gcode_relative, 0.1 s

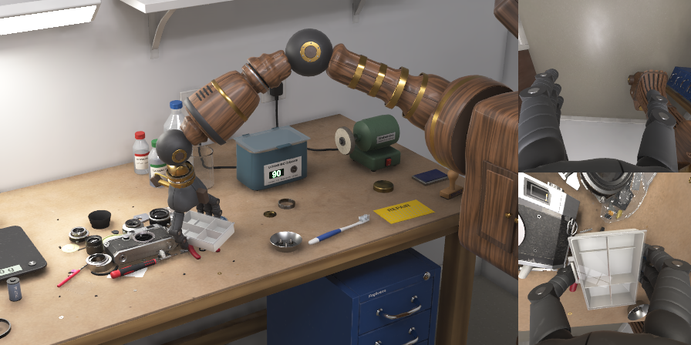R 552 -556 830, -23 -12 -97, -86 -43 26, 80, tips 0 -45 144, 23 53 147, 0 53 146, -23 53 146. L 425 603 1078, 0 0 -100, 0 -100 0, 126, tips 0 76 145, 23 -74 147, 0 -74 147, -23 -74 147. Camera 1300 992 1760, -46 -78 -42, -86 51 -1

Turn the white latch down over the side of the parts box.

T1 G91 G1 X-1.8 Y-1.5 Z4.0 A0.3 B-0.2 C-0.1 S67.5
T1 M100 (thumb) 0.0 -5.3 0.0
T1 M100 (index) 0.0 5.0 0.0
T1 M100 (middle) 0.0 5.0 0.0
T1 M100 (ring) 0.0 5.0 0.0
T2 G91 G1 X-0.3 Y0.1 Z0.0
